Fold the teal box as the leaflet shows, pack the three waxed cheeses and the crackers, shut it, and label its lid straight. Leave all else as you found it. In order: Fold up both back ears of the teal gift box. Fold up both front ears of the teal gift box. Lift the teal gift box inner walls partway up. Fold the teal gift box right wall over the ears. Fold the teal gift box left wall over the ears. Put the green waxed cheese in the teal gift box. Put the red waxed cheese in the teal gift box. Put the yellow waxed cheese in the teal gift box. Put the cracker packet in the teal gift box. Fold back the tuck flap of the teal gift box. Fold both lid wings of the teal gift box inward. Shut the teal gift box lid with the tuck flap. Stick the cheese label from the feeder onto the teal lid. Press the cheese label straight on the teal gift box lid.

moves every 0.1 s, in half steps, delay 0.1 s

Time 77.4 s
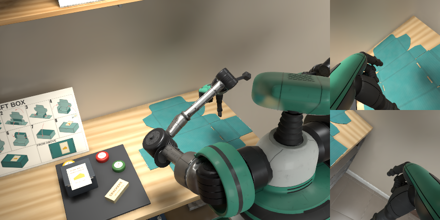C538 R636714544499600499459500591072t515488623i515605624m506543574r490540566l479539560e695649454 L541705518500600500541500409072t515512623i515395624m506456574r490460566l478461559e488694451

R426524526506474504500t500510501i500484500 L445532517508524502500t500490501i500515501
R404534533508468504500t500511501i500485496 L425542522508532502500t500488501i500515496
R402532534508468504500t500511499i500493496 L425542522508532502500t500489499i500508496
R404532533510466505500t500510495i500497495 L427540520510532503500t500490493i500504494
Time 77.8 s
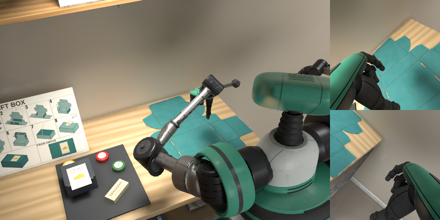C538 R622719549497600503444496583052t515499624i515587622m506543574r490540566l479539560e695659464 L530711521499600504526504403051t515501624i515412623m506456574r490460566l478461559e480697443

R408530533510466505500t500506496 L431540520510532503500t500491500i500508498m500500499r500500499
R410532531510468505500t500504497i500499500 L431540520510530503500t500502501i500501498m500501500r500499500
R408530533508468506500t500505501i500494499m500500499r500500499l500501499 L429540522510530503500t500500498
R406532533508468506500t499501497i500500499m500501500r499500500l501500500 L427542522510532503500t500493496i500502500r500500499
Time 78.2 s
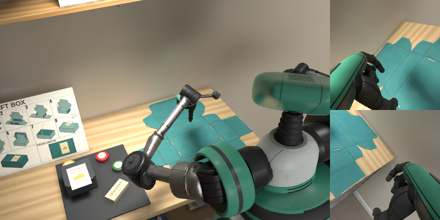C538 R603725556492599507427489567042t515508620i515585620m506543574r490540566l478539560e688680478 L516719526499599511504511401042t516494623i515417619m506457574r490460566l478461559e471701431

R406532533510466505500t498500497m500500501r499500500 L427542522510532501500t500483495i501513499m500500497r500500497l501499498
R406532533510468505500t500498497m500500501r500500501 L427540522510530501500t499499499i500501500m500499500r500501500l501500500
R408530533510468505500e421548548 L427540522510530503500t500507498i500493500r500500501
R408530533510468507500e419538543 L427540522510530503500
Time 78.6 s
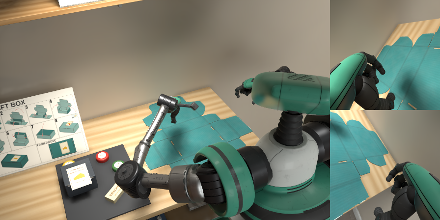C538 R583732563486599510414483547041t515509618i515585618m506544575r490540566l479539560e674697489 L501728530500599517481517403032t515486619i515421619m506457573r490460565l479461559e466702422

R408530533510468507500 L427540522510530503500
R408532535510468507500 L427538522510532503500
R410532535510468505500 L427540522510532503500t499500500
R410530535510468505500 L427540524510532503500
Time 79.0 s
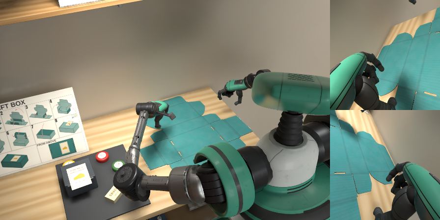C538 R564738569480597512406478525042t515508617i515586618m506544575r490540567l479539560e655704498 L486736535503597523460522411042t515492617i515414619m506456574r490460566l479461559e465703419

R416528533508470504500 L431538522510528503500
R445518521506480504500 L457524514508520502500
hold
hold
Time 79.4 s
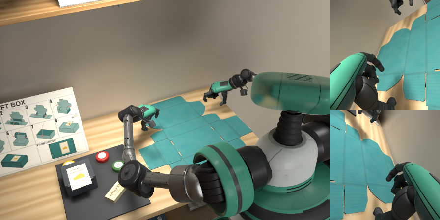C538 R549743574475596511404474506042t515508617i515586618m506544575r490540567l479539560e634705503 L475743539507596527446526420041t515492617i515414619m506456574r490460566l479461559e469704424

hold
R502500500
hold
R498520500 L498520502
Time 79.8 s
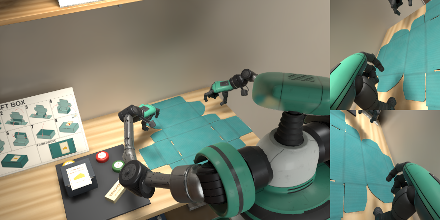C538 R550743574475596512404474507042t515508617i515586618m506544575r490540567l479539560e635705503 L476743538506596527446526420041t515492617i515414619m506456574r490460566l479461559e469704424

R496554496 L500554500
R496572494 L502572498
R498562496 L502562500e512516503
R498542498 L502542502
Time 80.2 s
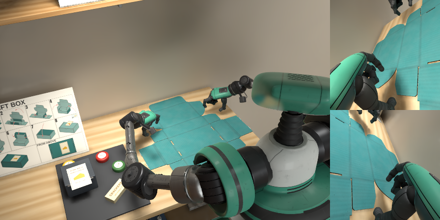C538 R549753573475596512404474507042t515508617i515586618m506544575r490540567l479539560e633708501 L476753538507596527446526420041t515492617i515414619m506456574r490460566l479461559e471708425

R500530498 L502528500
R500518498 L502520498
R500508498
hold
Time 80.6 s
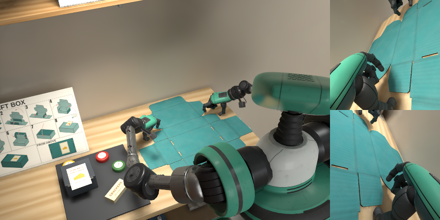C538 R549759573475596512404474507041t515508617i515586618m506544575r490540567l479539560e631710500 L476759538506596527446526420041t515492617i515414619m506456574r490460566l479461559e472709426

hold
L500504500
L500508500
hold
hold
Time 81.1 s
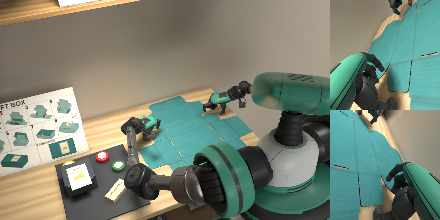C538 R549759573475596512404474507041t515508617i515586618m506544575r490540567l479539560e631710500 L476760538506596527446526420041t515492617i515414619m506456574r490460566l479461559e473710426

R492504498 L506502504t501500500
R486504495 L512502507t501501500
R482504493 L516502509
R484504493 L514502507
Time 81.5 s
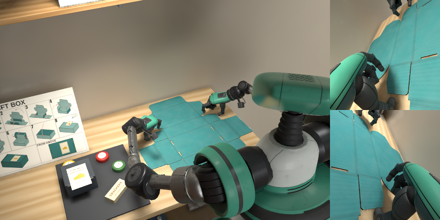C538 R547759573475596512404474507041t514508617i515586618m506544575r490540567l479539560e630710500 L478760539506596527446526420041t515492617i515414619m506456574r490460566l479461559e473710426

L510502505
hold
R498504498
Rt502500500
R502502500 L498500500
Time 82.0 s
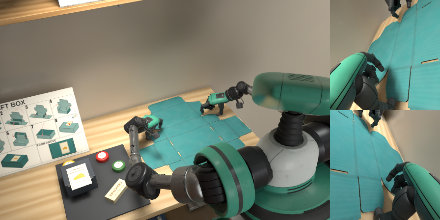C538 R546759572475596512404474507042t514508617i515586618m506544575r490540567l479539560e630711500 L479760540506596527445526420042t514492617i515414619m506456574r490460566l479461559e473710427

R514496505 L488492495t502500500
R524488509t502499501 L476486491
R520496509 L478494491t501500500
R508508502t499500500 L490508493t499500500
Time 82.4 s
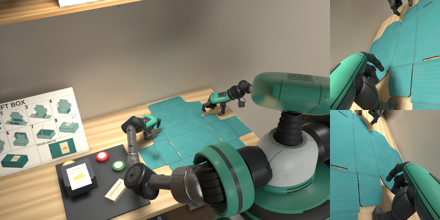C538 R549758573475596512404474507042t516508618i515586618m506544575r490540567l479539560e631711500 L476758539506596527446526420042t516492617i515414619m506456574r490460566l479461559e473709426

L500512498
R500506500
L500502502
hold
R498504500 L502502502
R492504498 L508504506
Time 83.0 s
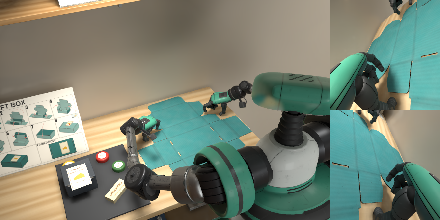C538 R549759573475596512404474507041t515508617i515586618m506544575r490540567l479539560e631711500 L476760538506596527446526420042t515492617i515414619m506456574r490460566l479461559e473710426

R484504495 L515506511
R480504493 L519506511
R482504493 L518506509
R488504495 L512506507500500500500
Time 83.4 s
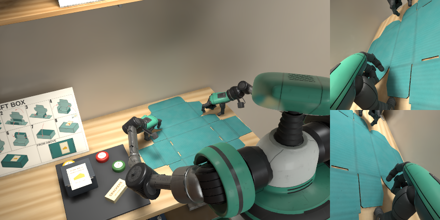C538 R547759572475596512404474507041t514508617i515586618m506544575r490540567l479539560e630711500 L478760539506596527446526420041t514492617i515414619m506456574r490460566l479461559e474710427

Lt501500501
L504506502500500500500
Lt502500501
Rt502499500
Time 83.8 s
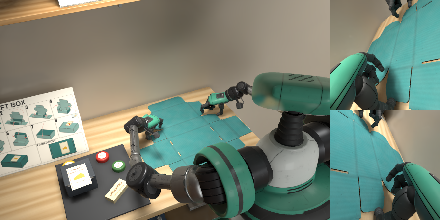C538 R546759572475596512404474507041t514508617i515586618m506544575r490540567l479539560e629711500 L479760540505596527446525420042t514492617i515414619m506456574r490460566l479461559e474710427

R496504498 L506506502
R494502498 L508506504t503500500
R494502498
Rt503501501
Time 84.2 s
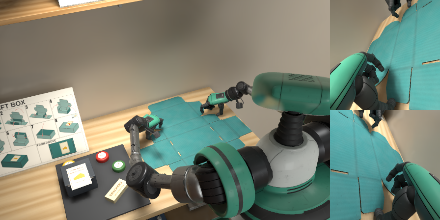C538 R545759572475596512404474507043t514507617i515586618m506544575r490540567l479539560e629711500 L479760540505596527445525420043t514493618i515414619m506456574r490460566l479461559e474710428

Lt504498499
Rt504502500 L506506502
R496504498
R490504495 L500504500t505498500
R484504493t504502500 L494504498
R480504491 L490502495t505498500
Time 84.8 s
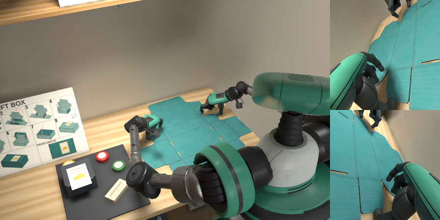C538 R545758571476596513404475507043t514507618i515586618m506544575r490540567l479539560e629711500 L479760540505596527445525420042t514492617i515414619m506456574r490460566l479461559e474710428

R479504489t505503499e500500500 L488502493
R482504491e500498500
Rt506504499 Lt503498499
hold
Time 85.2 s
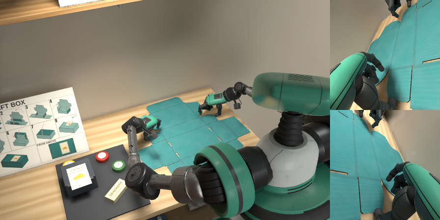C538 R543758570476596513403475507043t514507618i515586618m506544575r490540567l479539560e629710500 L476760539505596527445525420042t516492618i515414619m506456574r490460566l479461559e473710427

hold
R492488496t505504499 L508488502
R490472495500502502500 L512472505t502498500
R486458495500506502500 L516458507502496498500t502497499
R484456491500508502500t505504498 L518456509500492498500
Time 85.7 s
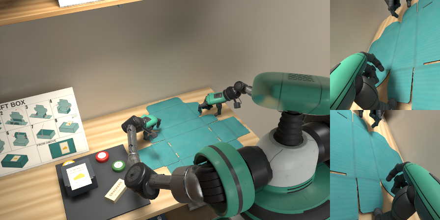C538 R543756571476596513403475507042t515507618i515586618m506544575r490540567l479539560e630710501 L477758539505596526445525420043t515494618i515414619m506456574r490460566l479461559e473709426

R477456489500512502500 L523458511500488498500t504495499e488484497
R471460488498514502500t505504498 L529460516500486498500t504495499e490484499
R463466488498516502500 L535464518502486498500t505495499e494488502
R457472484500516502500 L541470522502484498500e500492508
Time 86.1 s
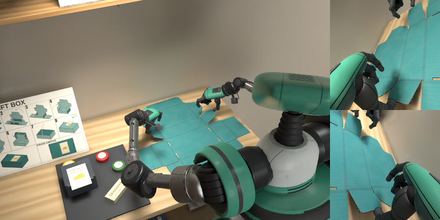C538 R540747569477596515404475514041t515509617i515586618m506544575r490540567l479539560e632708502 L479749541503596527451525416042t513493617i515414619m506456574r490460566l479461559e470706425

R449478481500516502500t504502500 L547480527500484498500e505494512
R447486481500516502500t501500501 L548486531500484498500t504498499
R449488481500514502500t497498501 L551490527502486498500t500501500
R449500479500514502500t496497501 L549500525502486500500t497503501
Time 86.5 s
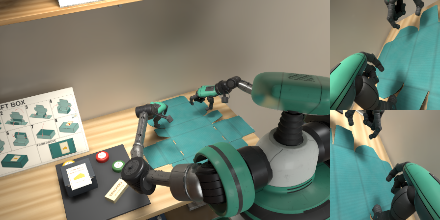C538 R531743566478596517406474524039t519511616i515586618m506544575r490540567l479539560e630707502 L488744546501596527460525412038t518489616i515414619m506456574r490460566l479461559e471704428

R455518483500514500500 L541518522502484500500
R463536488500516500500 L531534522500484500500
R468546492502516500500 L527546520500486500500
R471546490502514500500 L527546518500486500500
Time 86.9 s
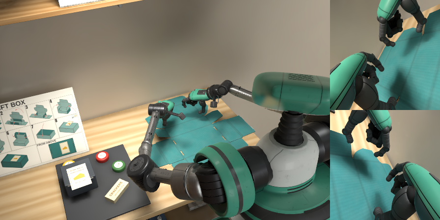C538 R522746563480596518410474534041t515508617i515586618m506544575r490540567l479539560e624709501 L496747551498596527470525408041t516492617i515414619m506456574r490460566l479461559e475706432

R476542493500512500500 L521544513500486500500
R484536495500510500500 L514536509502490500500
R492522496 L506522504502494500500
R498508498502502500500
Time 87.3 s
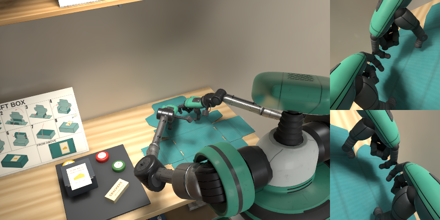C538 R517754561481596520413474542041t515508617i515586618m506544575r490540567l479539560e619712499 L500756554496596527478525406041t516492617i515414619m506456574r490460566l479461559e480710435

hold
hold
hold
Li499500499
R520488505500498500500 L498488496500504500500
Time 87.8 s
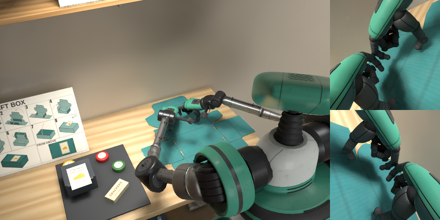C538 R516755561481596521413474543041t515508617i515586618m506544575r490540567l479539560e619713498 L500757554496596527479526406041t516492617i515414619m506456574r490460566l479461559e481711435

R551468515500490500500 L497468490500512502500
R579454525500484500500 L485452481500520502500
R591452527500478500500 L471452474500526500500
R594462529498474500500 L452462465498528500500i501500501
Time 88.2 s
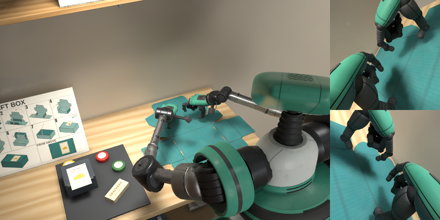C538 R525750564480596520411474537041t515508617i515586618m506544575r490540567l479539560e627711500 L499752552497596528472526407041t516491617i514415618m506456574r490460566l479461559e477709433

R594474531498470500500 L432476460498530500500
R594492533498468500500 L418494455500532500500
R592510533500468500500 L413512453500532498500
R573516526500474500500 L432516462500526498500
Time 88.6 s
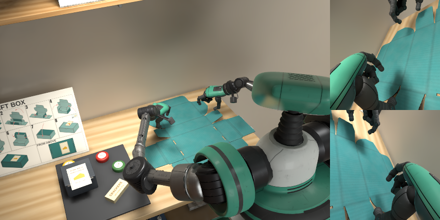C538 R544745570477596516405474519041t515508617i515586618m506544575r490540567l479539560e637707501 L487746544502596528454525415041t515491617i515414619m506456574r490460566l479461559e471705428

R537510514 L463510480
hold
hold
hold
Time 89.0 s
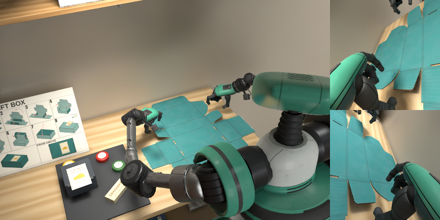C538 R553748574475596513404474508041t515508617i515586618m506544575r490540567l479539560e638707501 L478749539506596527445526421041t515491617i515414619m506456574r490460566l479461559e470706425

R500530498 L500530502
R498558496 L502558504
R490558493 L508558504
R484530493 L516528509
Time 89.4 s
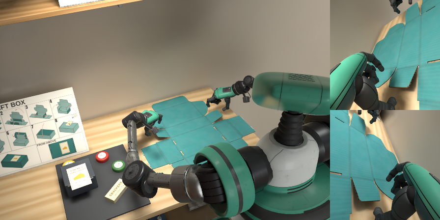C538 R553753573475596513404474508041t515508617i515586618m506544575r490540567l479539560e637709500 L479755539506596527445526421041t515491617i515414619m506456574r490460566l479461559e472708427

R478508491500502500500e494500502 L522508509e504498508
R475498487e498498502 L526498509
R475486489500506500500 L523488511500496500500
R476480493500508500500 L521480511500492500500
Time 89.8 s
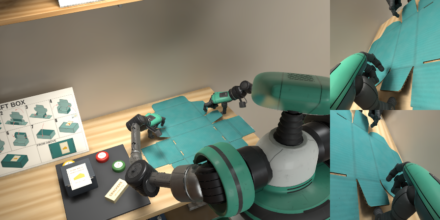C538 R549757572475596513404474509041t515508617i515586618m506544575r490540567l479539560e635710500 L482758542506596527445526421041t515491617i515414619m506456574r490460566l479461559e473708428

R478470495500512500500 L521468513500488500500
R474466491500514500500 L523464511500486500500
R471464488500514500500 L529466514500486500500
R467468488500514500500 L531470516500486500500
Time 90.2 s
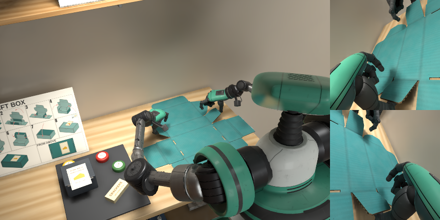C538 R544752570477596515405474517042t515508617i515586618m506544575r490540567l479539560e636709501 L487753544504596527451526417041t515492617i515414619m506456574r490460566l479461559e472707428

R463474488500514500500t500501500 L537474520500486500500
R459480486500514500500 L539480520500486500500
R457490484500514500500 L541490520500486500500
R455496483502516502500t501501500 L541498522500486500500
